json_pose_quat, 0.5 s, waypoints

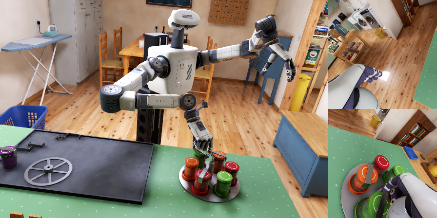R 499 -337 93, 1 0 -100, 99 -15 1, 39, tips 14 10 124, 16 84 125, 6 45 63, -10 43 56, -22 42 51. L 630 -20 415, 0 0 -100, -100 0 0, 96, tips 15 12 123, 21 -106 124, 4 -106 125, -13 -107 122, -28 -104 102. Base. Camera 920 -1146 684, -57 71 -42, 75 65 9
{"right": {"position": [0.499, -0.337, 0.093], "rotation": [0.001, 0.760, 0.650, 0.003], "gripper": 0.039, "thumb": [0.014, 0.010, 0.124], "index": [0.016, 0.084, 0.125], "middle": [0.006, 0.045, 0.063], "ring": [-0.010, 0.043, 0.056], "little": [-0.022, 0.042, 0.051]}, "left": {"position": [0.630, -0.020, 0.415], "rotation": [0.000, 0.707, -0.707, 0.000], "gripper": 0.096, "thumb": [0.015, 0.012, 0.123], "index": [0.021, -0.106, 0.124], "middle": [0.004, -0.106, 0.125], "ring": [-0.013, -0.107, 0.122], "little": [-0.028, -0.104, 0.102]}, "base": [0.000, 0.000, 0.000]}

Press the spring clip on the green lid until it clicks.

{"right": {"position": [0.498, -0.337, 0.088], "rotation": [0.000, 0.760, 0.650, 0.002], "gripper": 0.041, "thumb": [0.014, 0.008, 0.124], "index": [0.016, 0.086, 0.126], "little": [-0.021, 0.041, 0.051]}, "left": {"position": [0.629, -0.019, 0.415]}}
